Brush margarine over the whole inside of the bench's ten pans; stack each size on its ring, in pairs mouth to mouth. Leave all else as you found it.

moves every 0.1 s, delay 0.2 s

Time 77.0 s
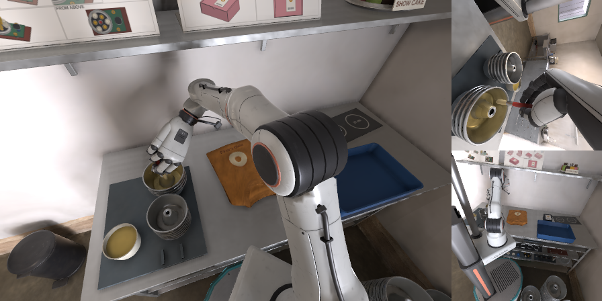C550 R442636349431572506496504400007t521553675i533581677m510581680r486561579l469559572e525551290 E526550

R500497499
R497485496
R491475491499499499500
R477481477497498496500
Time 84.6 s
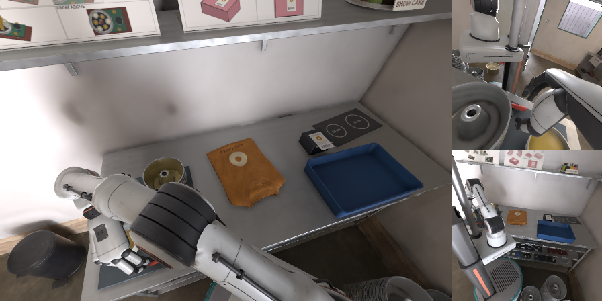C550 R432670288529596500528492404057t522525676i534604678m509603678r486558593l469555584e483571275 E526550

R489478552504523521500
R499472555503523520500
R508469558501523519500
R514472560500523518500
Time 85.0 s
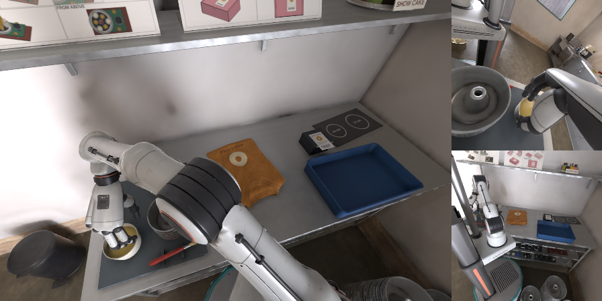C550 R420663306501600500497500400053t522529676i534604678m509603678r486558593l469555584e494564281 E526550

R520480562501522516500
R523489560501520513500
R524497556500518511500
R522503546500514508500
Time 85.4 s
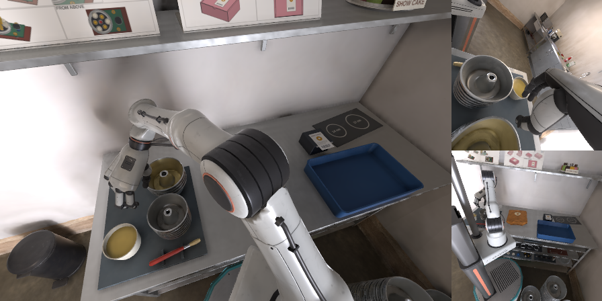C550 R424652331476597505465496407053t522529676i534604678m509603678r486558593l469555584e509556287 E526550

R518505534501510505500
R513504522501507503500
R507502511
hold
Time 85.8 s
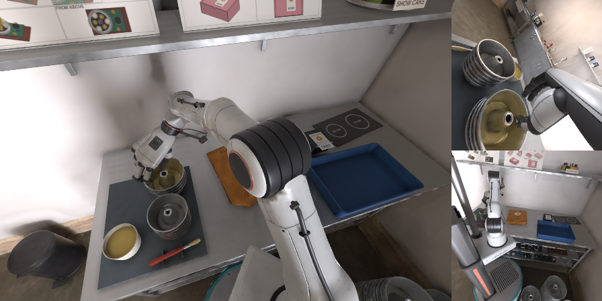C550 R432652352466593510446489416053t522529676i534604678m509603678r486558593l469555584e517556293 E526550

R500499499
hold
hold
hold
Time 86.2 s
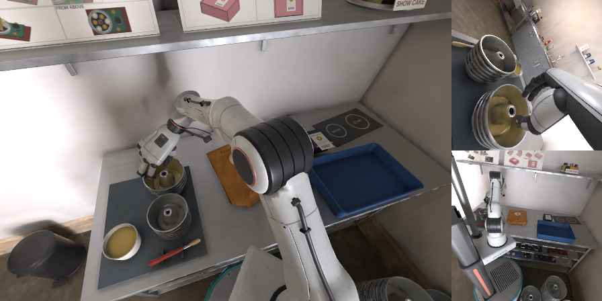C550 R434653355465593512444489418053t522529676i534604678m509603678r486558593l469555584e519557294 E526550

R500499498
hold
hold
hold
B502498500
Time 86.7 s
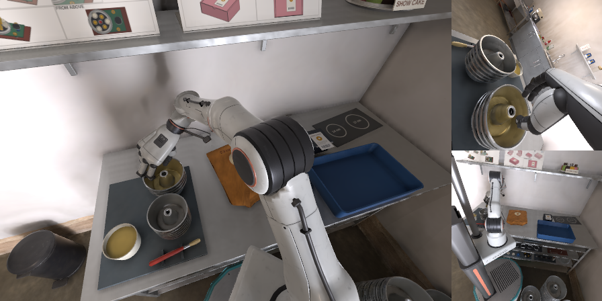C550 R434653355465593512444489418053t522529676i534604678m509603678r486558593l469555584e518556294 E526550

B507493500
B510489500
B508491500
hold
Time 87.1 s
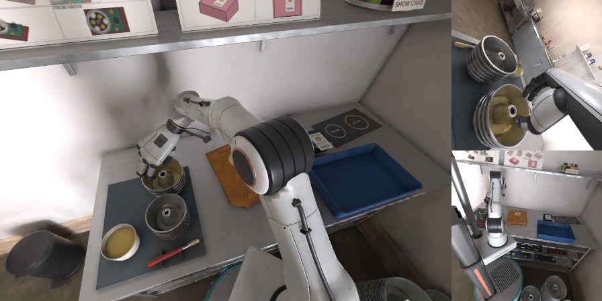C550 R434653355465593512444490418053t522529676i534604678m509603678r486558593l469555584e518556294 E526550

hold
hold
hold
hold
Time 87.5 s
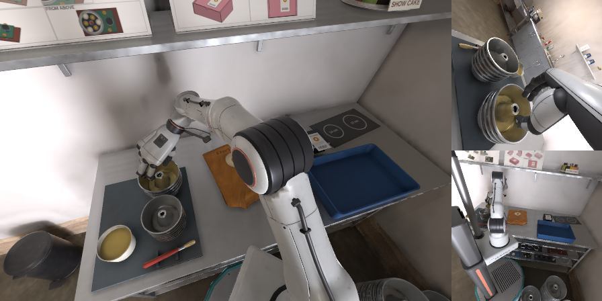C550 R434653355465593512444489418053t522529676i534604678m509603678r486558593l469555584e519557294 E526550

hold
R500499499
hold
hold
R499507499
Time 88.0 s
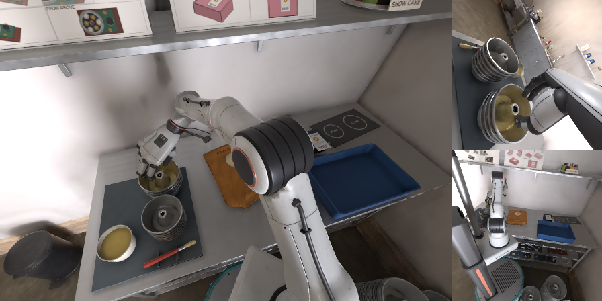C550 R434653355465593512444489418053t522529676i534604678m509603678r486558593l469555584e518557294 E526550

R497516500
R497521500
R498520500
R500519499
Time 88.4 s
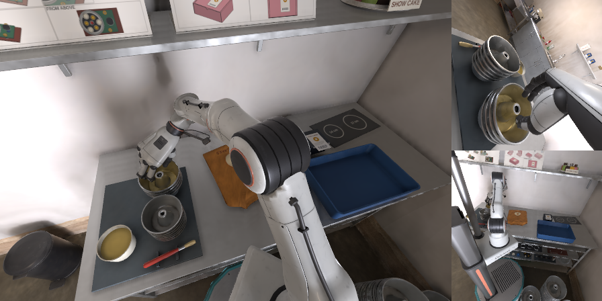C550 R433655355465593512444489418053t522529676i534604678m509603678r486558593l469555584e517558295 E526550

R500518499
R501515500
R501513499
R501507499
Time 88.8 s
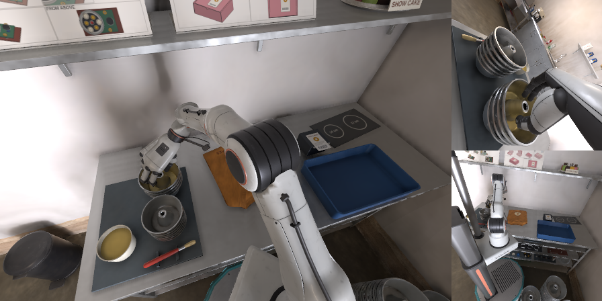C550 R432664355465593512444489418053t522529676i534604678m509603678r486558593l469555584e516561298 E526550

hold
hold
Rt500502500i500497500m500498500
Rt500504500i500495500m500496500
Ri500495500m500496500
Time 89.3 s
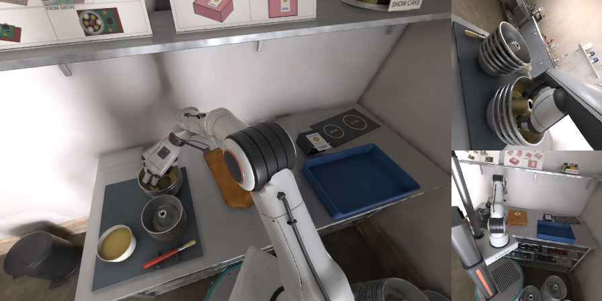C550 R432669355465593512444489418053t522529676i534604678m509603678r486558593l469555584e515563299 E526550

Rt500504500i500495500m500496500
Rt500498500i500495500m500496500
Ri500495500m500496500
Ri500501500m500496500
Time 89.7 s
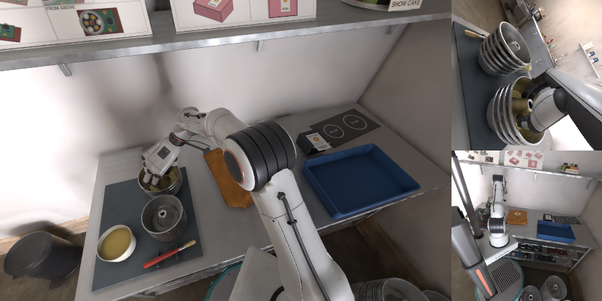C550 R432669355465593512444489418045t522532676i534598678m509599678r486558593l469555584e515563299 E526550

Rm500496500
Ri500502500m500495500
Rt500507499i499495499m500498499
Rt501519497i499489498m499494497r500500497l501501497
Rt502529493i498485496m499488495r500500496l501501496
